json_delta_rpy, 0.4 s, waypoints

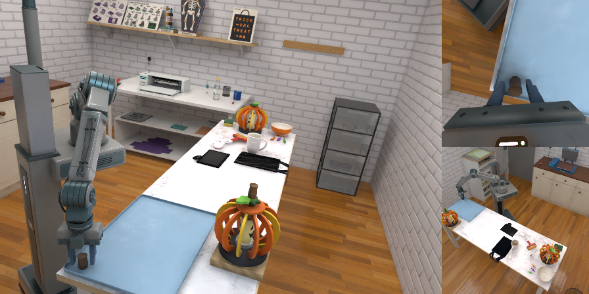R -214 -546 30, 0 -1 -100, 77 -63 1, 45. Base. Camera -511 -1304 738, 69 62 -38, 70 -71 11

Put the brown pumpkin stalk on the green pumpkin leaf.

{"arm": {"position": {"x": 0.1, "y": -0.1, "z": -0.1}, "rotation": {"roll": 0.0, "pitch": 0.0, "yaw": 0.1}, "grip": 0.04}, "base": {"forward": -0.2, "left": 0.0, "turn_left": 0.0}}
